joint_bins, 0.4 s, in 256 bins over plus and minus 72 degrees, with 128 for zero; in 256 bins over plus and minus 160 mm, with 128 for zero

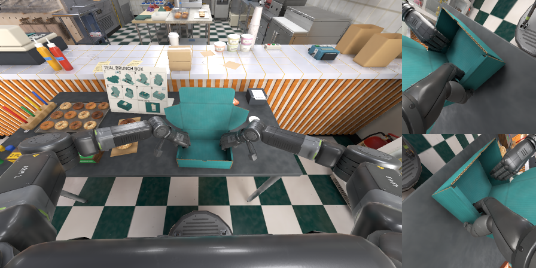R joints 56 46 -81 96 68 -46 -44, 463 -164 35, 31 -20 -93, 7 98 -19, 4, tips 15 41 122, 21 60 123, 4 60 122, -12 59 120, -27 75 109. L joints 66 36 -93 90 75 -44 -48, 475 99 38, 33 17 -93, 8 98 20, 3, tips 15 -39 123, 18 -57 123, 5 -57 123, -12 -56 121, -27 -59 109. Torso joints 369. Base. Head -1 51. Camera 65 -2 655, 63 -1 -78, -2 -100 0

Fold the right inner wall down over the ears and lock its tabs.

130 129 129 131 129 126 129 0 128 128 128 128 128 128 128 128 128 128 128 128 128 125 128 128 128 128 128 128 128 128 0 128 128 128 128 128 128 128 128 128 128 128 128 128 128 128 128 128 128 128 128 128
